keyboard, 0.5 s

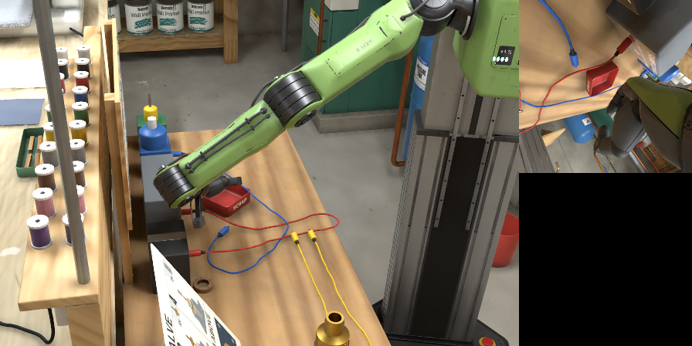R -34 815 1251, 84 12 53, -50 56 66, 12, tips 18 27 106, 17 66 107, 6 44 74, -10 40 66. Base. Camera 949, 1 53 85, 100 -2 0

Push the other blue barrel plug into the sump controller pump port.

> a3 f8 s2 i2 e2 j6
